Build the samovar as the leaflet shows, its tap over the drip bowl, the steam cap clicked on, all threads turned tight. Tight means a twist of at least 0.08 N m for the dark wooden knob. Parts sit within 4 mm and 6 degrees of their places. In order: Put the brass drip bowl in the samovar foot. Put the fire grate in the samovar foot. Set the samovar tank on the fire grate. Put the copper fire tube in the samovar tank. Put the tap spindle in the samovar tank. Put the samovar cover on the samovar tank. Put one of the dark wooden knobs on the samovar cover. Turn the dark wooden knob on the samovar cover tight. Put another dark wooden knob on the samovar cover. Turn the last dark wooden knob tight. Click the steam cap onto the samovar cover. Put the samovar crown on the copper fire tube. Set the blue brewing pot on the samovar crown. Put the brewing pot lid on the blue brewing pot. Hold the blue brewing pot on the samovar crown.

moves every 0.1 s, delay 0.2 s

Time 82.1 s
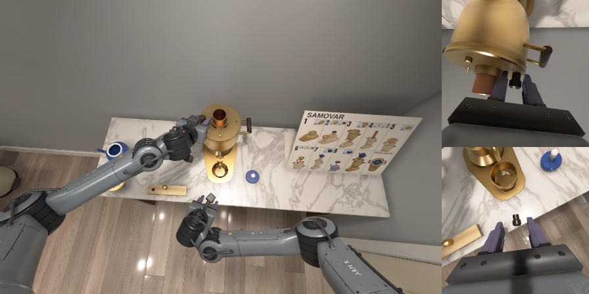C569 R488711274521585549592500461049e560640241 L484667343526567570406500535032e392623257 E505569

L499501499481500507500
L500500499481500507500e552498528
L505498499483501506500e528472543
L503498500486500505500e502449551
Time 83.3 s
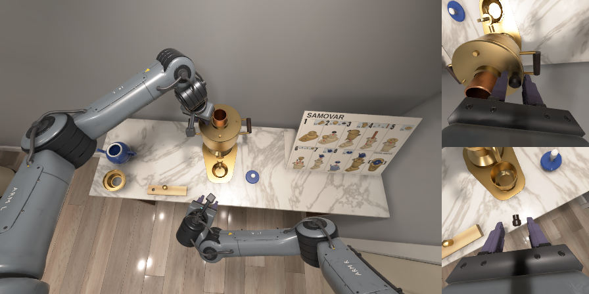C569 R488711274521585549592500461049e560640241 L484666342505599514406500535032e420594290 E505569

L499498500494500502500e516487505
L500500498497500501500
Le503493502
L500500500499500500500
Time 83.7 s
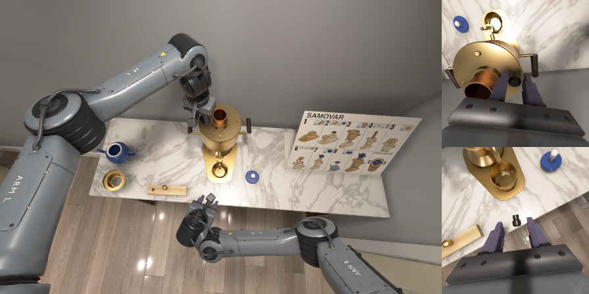C569 R488711274521585549592500461049e560640241 L483665342500600500406500535032e430583295 E505569

hold
hold
hold
L501500501501500500500
L502499502501500500468
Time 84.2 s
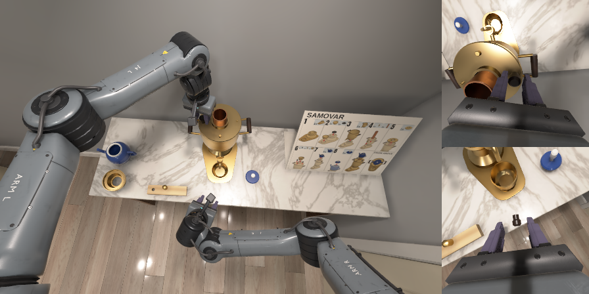C569 R488711274521585549592500461049e560640241 L483665342500600499406500535032e431581295 E505569

Le501495501
hold
hold
hold
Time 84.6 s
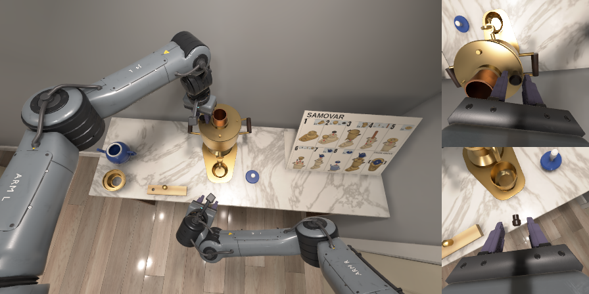C569 R488711274521585549592500461049e560640241 L484665342500600500406500535032e431580296 E505569

hold
L500500500500504500500
L500500500500523500500e502484503
L500500500500543500500e503468504
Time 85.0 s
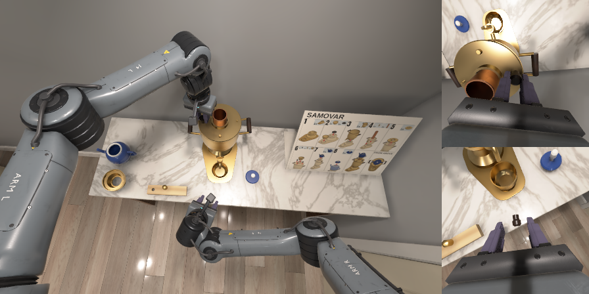C569 R488711274521585549592500461049e560640242 L484665342500600500406500535023e431580296 E505569

L500500500500552500500e506464503
L499500500500554500500
L499500500500554500500
L500500500501554501500
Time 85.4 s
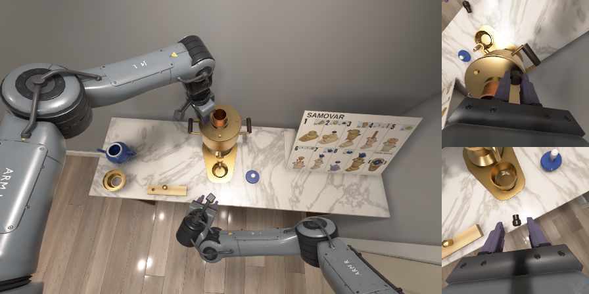C569 R488711274521585549592500461049e560640241 L484665342500600500438500578023e433569297 E505569

L500500500501554501500
L500500500500553500500
L500500500500554500500
L500500500500554500500
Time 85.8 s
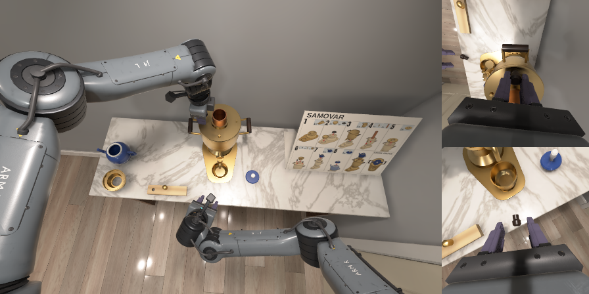C569 R488711274521585549592500461049e560640241 L484665342500600500525500597023e435564297 E505569

L500500500500554500500
L500500500501554500500e503496499
Re500500500 L500500500500554500500e499502500
L500500500500554500500e501502500
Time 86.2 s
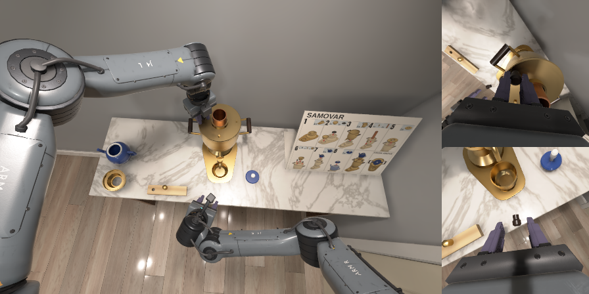C569 R488711274521585549592500461049e560640241 L484665342500600500588500547023e437558297 E505569

L501500501500554500500e502501500
L501500500500554500500e499503500
L501500500500554500500e500502500
L501500500500555500500e501499500
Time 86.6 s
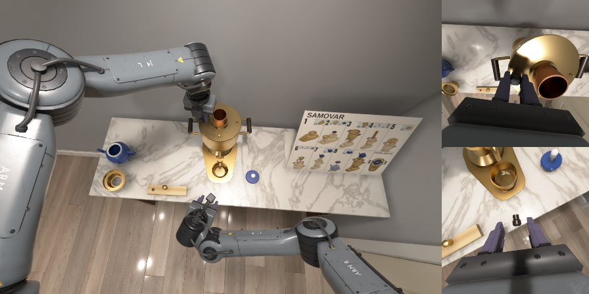C569 R488711274521585549592500461049e560639241 L484665342500600500595500468023e437558297 E505569

L501500500500555500500e501499500
L501500500500554500500e501499500
L501500500500554500500e500501500
L502500499500554500500e501499500
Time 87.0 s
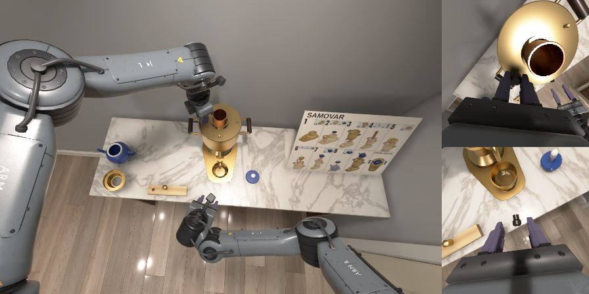C569 R488711274521585549592500461049e560640241 L483665342500600500540500408023e437559297 E505569

L502500499500554500500e501499500
L502500500500551500500
L502500500500531500500
L502500499500511500500
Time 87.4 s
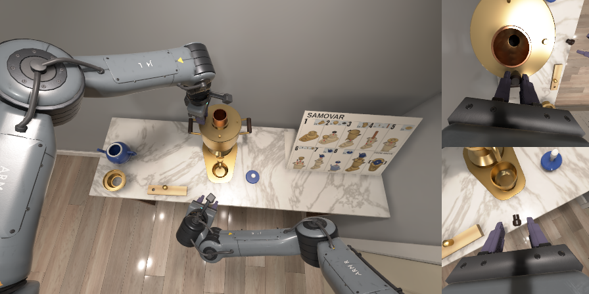C569 R488711274521585549592500461049e560640241 L483665342500600500461500408023e437558297 E505569

hold
hold
L502500500500499500510
L502500500500499500509
hold
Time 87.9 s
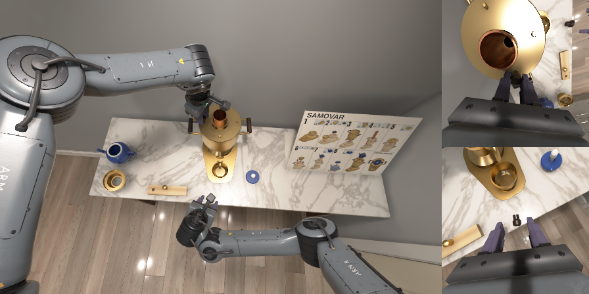C569 R488711274521585549592500461049e560640241 L483665342500600500444500417023e438557297 E505569

hold
L499500500500496500500
L499500500500475500500
L500500500500453500500
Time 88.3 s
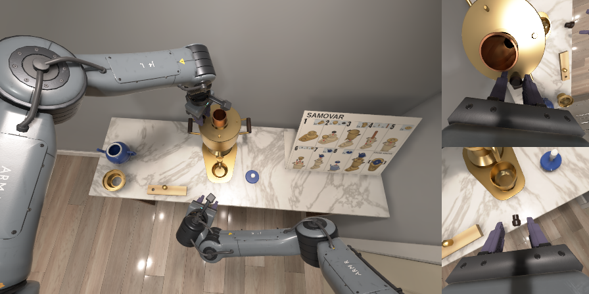C569 R488711274521585549592500461049e560640241 L484665342500600500445500417033e438557297 E505569

L500500500500444500500
L500500500500442500500
L500500500500441500500
L500500500500442500500
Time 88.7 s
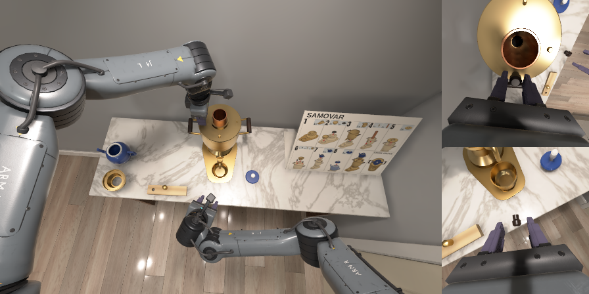C569 R488711274521585549592500461049e560640241 L484665342500600500500500400032e436562297 E505569

L500500500501442500500
L500501500501441500500e495509498
L500501500500442500500
L500500500500442500500e500502499
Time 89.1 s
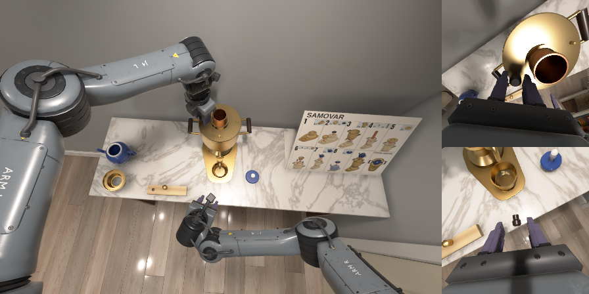C569 R488711274521585549592500461049e560640241 L484665343500600500570500429032e433568297 E505569

L500500500500441499500e498499500
L500499500500442500500e500500500
L500500500500442500500e500499499
L501500500500441500500e501498499
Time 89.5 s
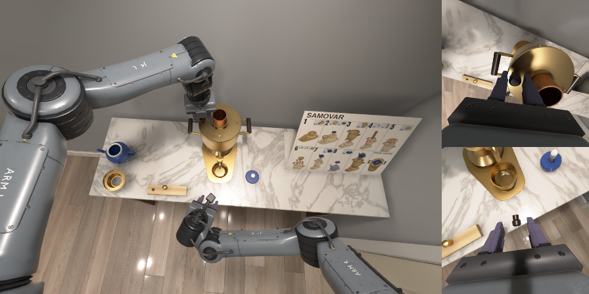C569 R488711274521585549592500461049e560640241 L484665342500600500598500521032e432570297 E505569

L500500500500442500500e501499500
L500501499500442500500e500501500
L500500500500441500500e500499499
L500500501500441500500e500501499
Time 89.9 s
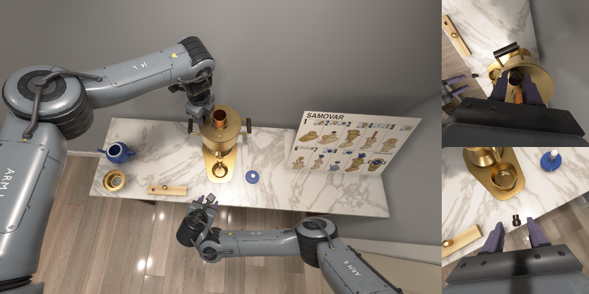C569 R488711274521585549592500461049e560640241 L484665342500600500546500589032e433570297 E505569

L500500500500442500500e500502500
L500500499500442499500e498498500
L500499500500442499500e499499501
L499500500500441500500e500500500
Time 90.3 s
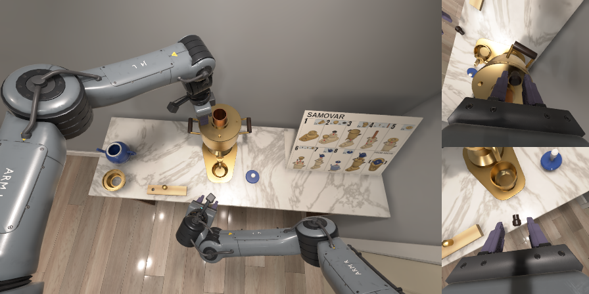C569 R488710274521585549592500461049e560640242 L484665342500600500460500591032e433570297 E505569

L500500500500441500500
L501500500500446500468
L499501500500466500500
hold
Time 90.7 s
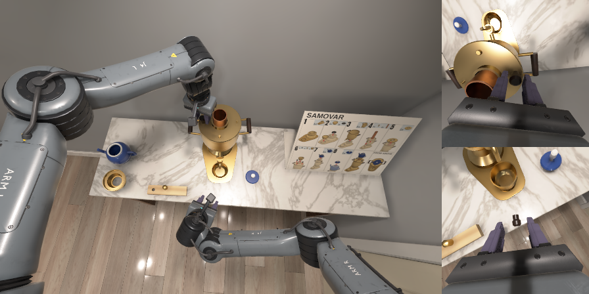C569 R488711274521585549592500461049e560640241 L484665342500600501403500526032e432571297 E505569

hold
hold
hold
L501500500500504500500
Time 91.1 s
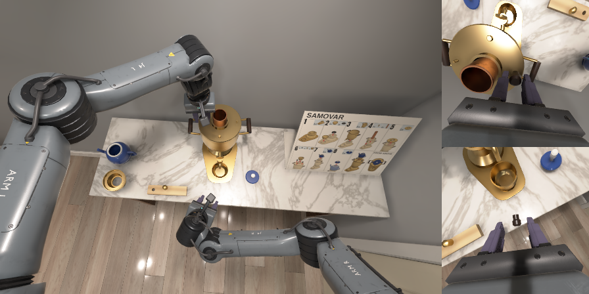C569 R488711274521585549592500461049e560640241 L484666342500600501400500496024e432573297 E505569

L501500500500524500500e503486501
L501500499500545500500
L500500499500554500500e504482502
Re501501501 L500500499500556500500
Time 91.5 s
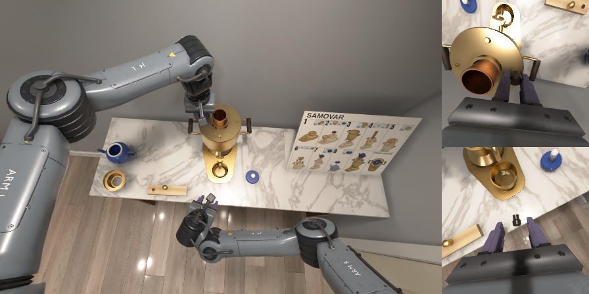C569 R488711274521585549592500461049e560640241 L484666343500600501401500512023e432571297 E505569

L500500500500556501500
L500500500500556501500
L500500500500556500500
L500500500500557500500
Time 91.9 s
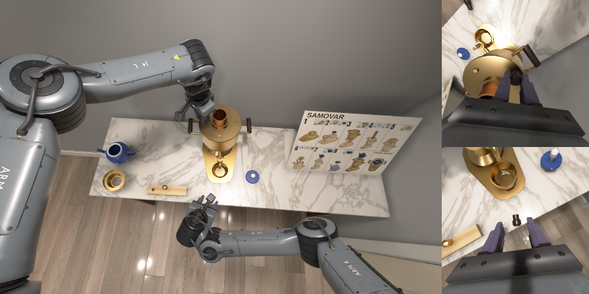C569 R488711274521585549592500461049e560640241 L484665342500600500443500582023e434564297 E505569

L500500500500556501500
L500500500500556501500e504494500
L500500500500557500500e500501500
L500500500500556500500e499503500
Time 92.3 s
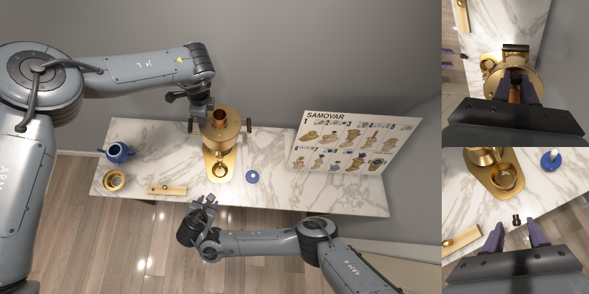C569 R488711274521585549592500461049e560640241 L484665342500600500524500597023e437559297 E505569

L500500500500556500500e500499500
L500500500500557500500e500499500
L500500500500557500500e500499500
L500500500500556500500e500500500
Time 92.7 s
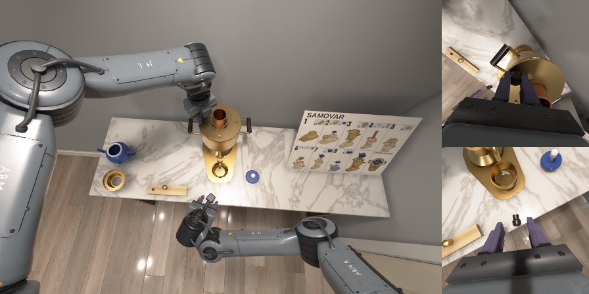C569 R488711274521585549592500461049e560640241 L484665342500600500589500545023e437559297 E505569

L501500500500556500500e501500500
L501500500500557500500e500502500
L501500500500557500500e500500500
L501500500500556500500e501499500
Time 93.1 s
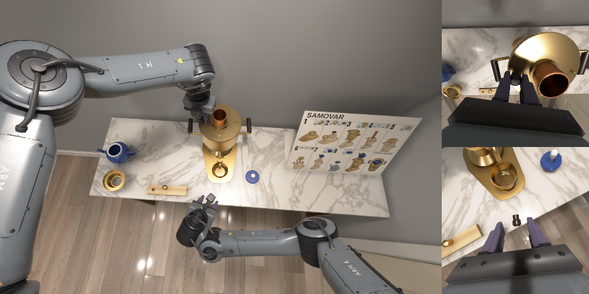C569 R488711274521585549592500461049e560640241 L484665342500600500592500462023e437559297 E505569

L501500499500557500500e500501500
L501500499500557500500e500500500
L501500499500556500500e500499500
L501500500500556500500e501498500
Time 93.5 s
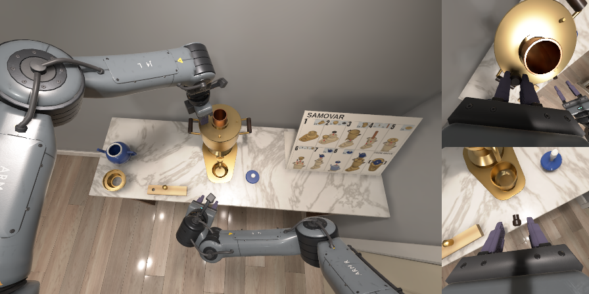C569 R488711274521585549592500461049e560640241 L484665342500600500531500405023e437559297 E505569

L501500500500557500500
L502500499500553500500
L501500499500533500500
hold
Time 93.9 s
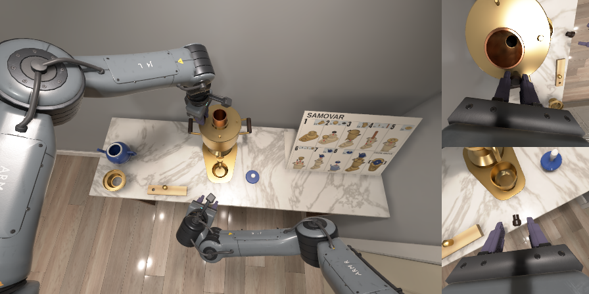C569 R488711274521585549592500461049e560640241 L483665342500600500448500414023e438557297 E505569

hold
L501500499500500500500
L501500500500500500510
L501500500500500500509
hold
